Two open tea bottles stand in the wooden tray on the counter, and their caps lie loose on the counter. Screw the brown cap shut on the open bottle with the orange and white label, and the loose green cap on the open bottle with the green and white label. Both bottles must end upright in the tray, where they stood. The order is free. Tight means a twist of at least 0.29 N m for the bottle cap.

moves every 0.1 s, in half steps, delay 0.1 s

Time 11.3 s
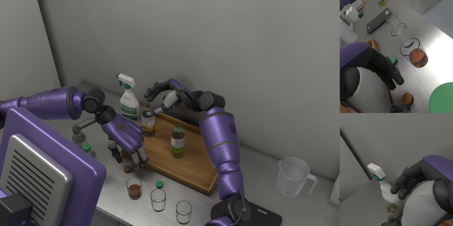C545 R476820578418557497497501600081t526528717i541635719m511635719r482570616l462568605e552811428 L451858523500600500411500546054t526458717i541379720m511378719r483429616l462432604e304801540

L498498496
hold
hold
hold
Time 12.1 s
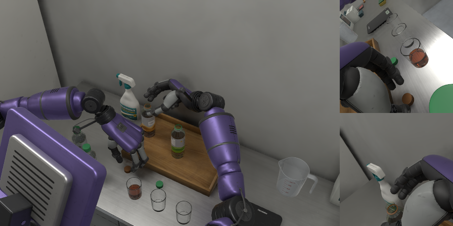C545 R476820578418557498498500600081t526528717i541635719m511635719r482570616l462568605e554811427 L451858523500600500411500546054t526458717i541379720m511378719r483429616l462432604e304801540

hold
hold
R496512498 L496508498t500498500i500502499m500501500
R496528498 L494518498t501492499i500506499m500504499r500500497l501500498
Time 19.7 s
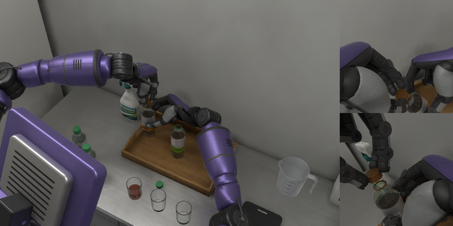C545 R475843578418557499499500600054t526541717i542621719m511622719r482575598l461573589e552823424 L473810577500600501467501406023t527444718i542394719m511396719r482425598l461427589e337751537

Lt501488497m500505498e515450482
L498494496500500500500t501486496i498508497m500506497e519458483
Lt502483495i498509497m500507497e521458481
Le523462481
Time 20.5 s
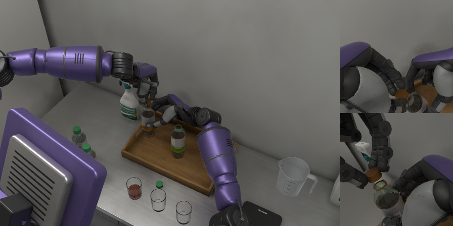C545 R475843578418557499499500600054t527541717i542621719m511622719r482575598l461573589e552823424 L473810577500600500467500406022t527444717i541394719m511397719r482425598l461427589e337726528

hold
Lt501483495i498510497m499507497
Lt501489497i499507498m500505498r500499499
hold
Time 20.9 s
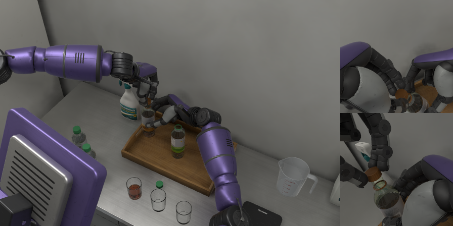C545 R475843578418557499499500600054t527541717i542621719m511622719r482575598l461573589e552823424 L473810577500600500467500406022t527443717i541394719m511397719r482425598l461427589e337722526

hold
hold
L498500500
L498502500
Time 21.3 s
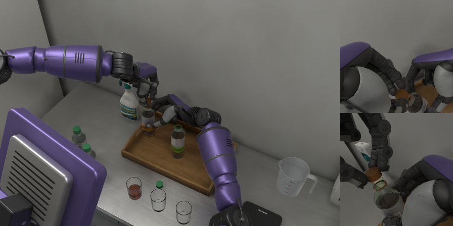C545 R475843578418557499499500600054t527541717i542621719m511622719r482575598l461573589e552823424 L473810577500600500467500406022t527444717i542394719m511397719r482425597l461427588e337722526

L498506498
L500506496
L500508496
L500506498
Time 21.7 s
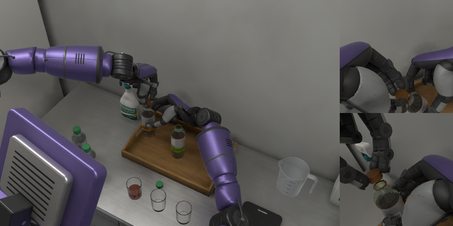C545 R475843578418557499499500600054t527541717i542621719m511622719r482575598l461573589e552823424 L473811578500600500467500406022t527444717i542394719m511397719r482425597l461427588e337723526

L498510498
L498510498
L498508496
hold
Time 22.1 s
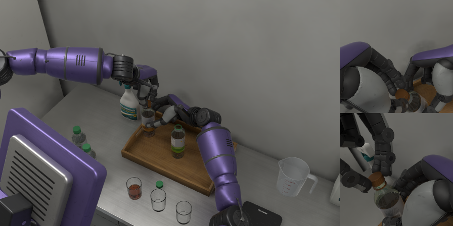C545 R475843578418557499499500600054t527541717i542621719m511622719r482575598l461573589e552823424 L473814578500600500467500406022t527444717i542394719m511397719r482425597l461427588e338724527

hold
hold
L498498498500506500500
L498500498500530500500
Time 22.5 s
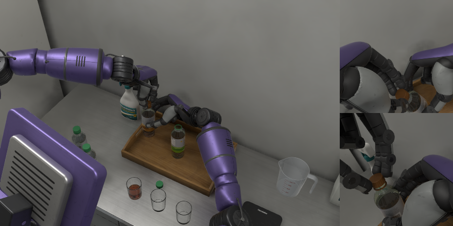C545 R475843578418557499499500600054t527541717i542621719m511622719r482575598l461573589e552823424 L473814578500600500467500406022t527444717i542394719m511397719r482425597l461427588e337724527

L498502498500552500500
L496502498498560498500t501486497i498508498
L498502498498560496500t501484496i498509497m499506497
L500500498498560496500t501483495i498510497m499507497
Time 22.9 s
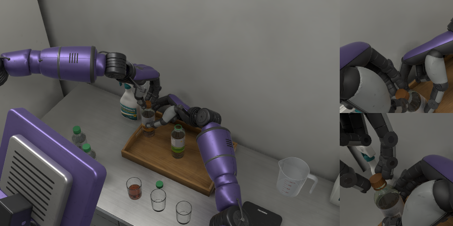C545 R475843578418557499499500600054t527541717i542621719m511622719r482575598l461573589e552824424 L473814578498600501438500421022t527444717i542394719m511397719r482425597l461427588e329731531

L498500498498560496500
L496500500498560496500m500506498
L498500500496558496500
L498500498496558496500
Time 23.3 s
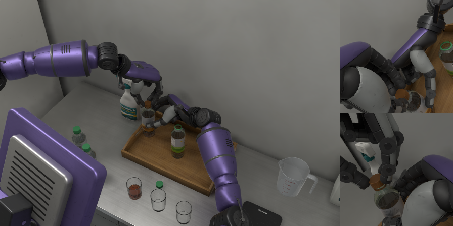C545 R475843578418557499499500600054t526541717i542621719m511622719r482575598l461573589e552824424 L473814578499600501410499457022t527444717i542394719m510397718r482425597l461427588e322743536

L500500498498558498500
L500500498498558498500
L500500496496560500500
L500500498498560500500
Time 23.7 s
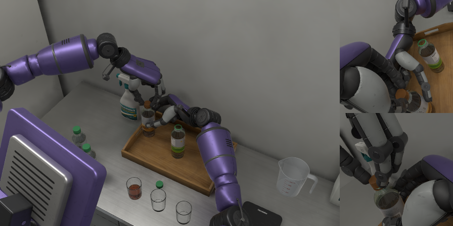C545 R475843578418558499499500600054t526541717i542621719m511622719r482575598l461573589e552824424 L473814578500600501400500501022t527444717i542394719m511397719r482425597l461427588e327756540

L500500496498558500500
L500500496498558502500
L500500496500558504500
L500500494500558504500
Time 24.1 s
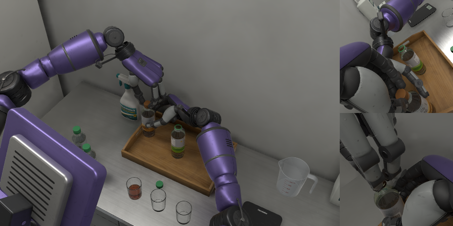C545 R475843578418557499499500600054t527541717i542621719m511622719r482575598l461573589e552824424 L473815578502600500411501546022t527444717i542394719m511397719r482425597l461427588e342765540

L498500490500542504500
L498500490500518506500t501485496
hold
hold
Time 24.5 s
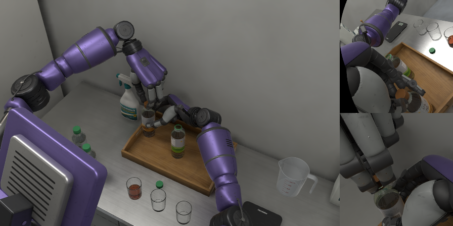C545 R475843578418557499499500600054t526541717i542621719m511622719r482575598l461573589e552824424 L473815578502600499429502571022t527444717i542394719m511397719r482425597l461427588e359765536

Lt501486496i498509497m500505498
Lt500494499i499504499m500502499
Lt500501500i500499500m500499500l500500501
Lt500502500i500498500m500498500l500500501
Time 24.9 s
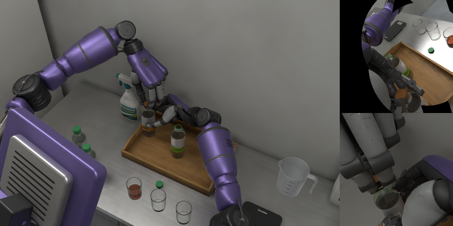C545 R475843578418557499499500600054t526541717i542621719m511622719r482575598l461573589e552824424 L473815578500600499429500570022t527444717i541394719m511397719r482425597l461427588e360765536

Lt500502500i500497500m500497500l501500500
Ll501500500
hold
L498498498500484500500t500505500i500495500m500492500r500503506l501502505
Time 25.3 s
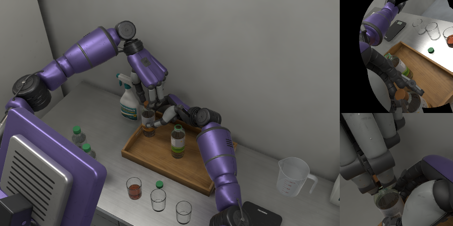C545 R475843578418557499499500600054t526541717i542621719m511622719r482575598l461573589e552823424 L473815578500600499429500570028t527447718i541391719m511394719r482425597l461427589e360765536

L498498498502462500500e466506511
L496496498502450498500r501504512l501503510
L496492498500446494500t499500500r500501507l500501506e432502516
L498492496500442494500t500499500r500501505l500500506e430488510
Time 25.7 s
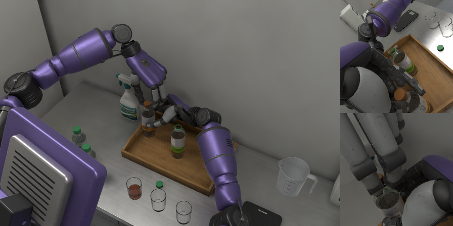C545 R475843578418557499499500600054t526541717i542621719m511622719r482575598l461573589e552823424 L473816578497600500414498552039t526451718i541387719m511386719r483428605l462429595e349764538

L496494496500438494500r499500504l501500503e432482506
L496496496500436494500l501500503
L496492498500438494500r500500504l501500502
Rt503524495m499489497r500501499 L496492496500442494500r500500503l501501502e474472495
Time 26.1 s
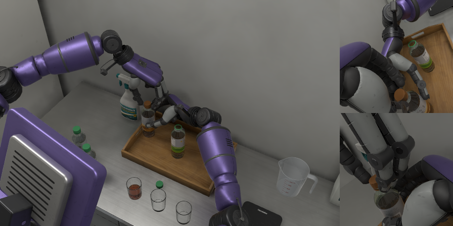C545 R475843578418557499498500600054t527541717i542621719m511622719r482575598l461573589e552823425 L473815578498600500400498508038t526451718i541386719m511386719r482429612l462430601e330757540

L498494494502446496500r500501503e488466492
L498494496502446498500l501501502
L500494496502444498500
L498496496502444500500e528460487
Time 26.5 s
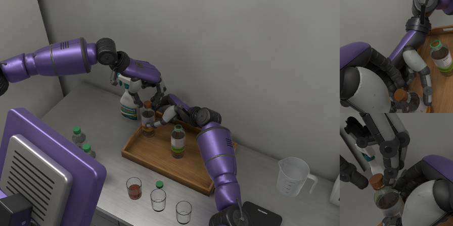C545 R475843578418557499498500600054t527541717i542621719m510622719r482575598l461573589e552823425 L473815578500600499407499464038t526450718i542386719m511386719r483430615l462431603e322747537

L498496496502446500500
L500494496504444502500e558458484
L500496496502440504500e572480490
L500496496502436504500e584496494
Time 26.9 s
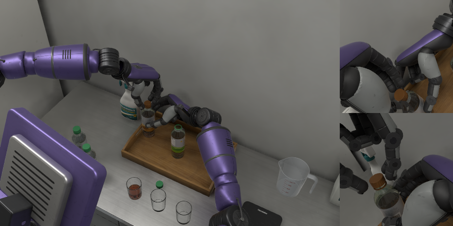C545 R475843578418557499498500600054t527541717i542621719m510622719r482575598l461573589e552823424 L473815578502600499431501428038t526450718i541386719m511386719r483430616l463431604e324736533

L500498498502430504500
L500498498502424504500
L502496496500416506500e643486470
L502498494500410508500
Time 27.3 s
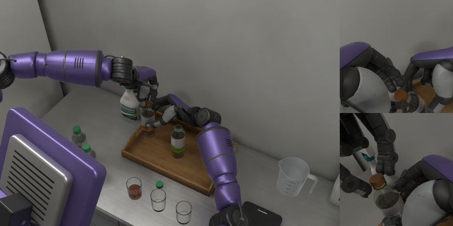C545 R475843578418557499499500600054t527541717i542621719m510622719r482575598l461573589e552823424 L473815578503600500478500402038t526450718i541386719m511386719r483430616l463431604e338731530

L502496496500406508500e673512457
L502496496500404508500t500498500i500501500m500501500
L502498496502412508500t500497499
L502500494502424508500t500499500i500500501m501500500e653558450
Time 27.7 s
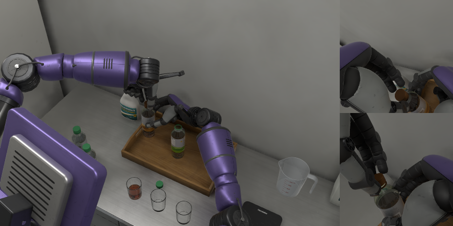C545 R475843578418557499499500600054t527541717i542621719m510622719r482575598l461573589e552823424 L473814578503600499547498412038t526450718i541387719m511386719r483430616l463431604e366729522

L500500494502434506500t500496499i500501500m500501500r500500499
L500500494502460504500t500500501i500502500m500502500r500499500
L500506494t500491501i500506500m500510501
L498506496502500502500t500499500i500501500m500501500e534542495
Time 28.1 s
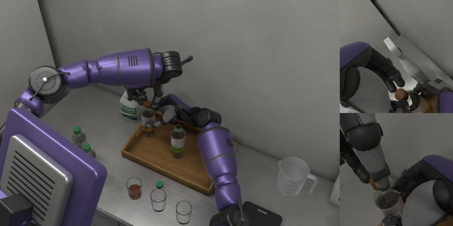C545 R475843578418557499499500600054t527541717i542621719m510622719r482575598l461573589e552823424 L474815577501600500583499444033t527447717i541388719m511388719r483430615l463431604e387737515

Rt501524495 Lt501488497i499507498m500505498r500500497l501500497
Lt502481494i498511497m499507496r500500495l501499496
L498500496t502479493i498512496m499510496r500500495l501499495
Lt501487496i499509498m500506498r500500495l501499496
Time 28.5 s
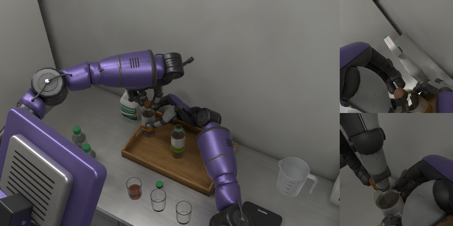C545 R475843578418557499499500600054t527541717i542621719m510622719r482575598l461573589e552823424 L474816577500600500583501444023t527441717i541392719m511392718r483429613l463431602e388738515

Lt501486496m500506498r500499495l501499496
Lr500499495l501499496
L498500498r500499495l500499496
Lr499499495l500499496
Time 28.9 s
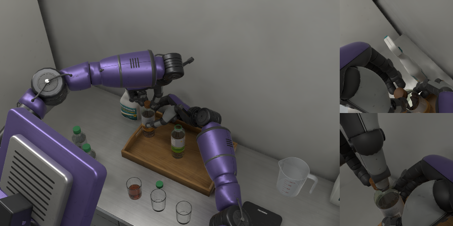C545 R475843578418557499499500600054t527541717i542621719m510622719r482575598l461573589e552823424 L474816577499600500583501444022t527441717i542392719m511393718r483429607l463429596e388738515

hold
Lr499499495l500499496
hold
L498500496500512500500
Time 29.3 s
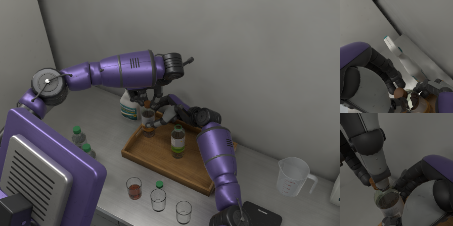C545 R475843578418557499499500600054t527541717i542621719m510622719r482575598l461573589e552823424 L474816578499600500583501444022t527441717i542392719m511393718r483428602l462428592e388739515

L498500496500536500500r500497498l500499498
L496500496500554498500t501483495i498510497m500507497
R498498498 L494500498498558498500t501481494i498511497m500508497
Rt500524494 L496500498498558498500t502478493i498512496m500509496r499498499l501500500
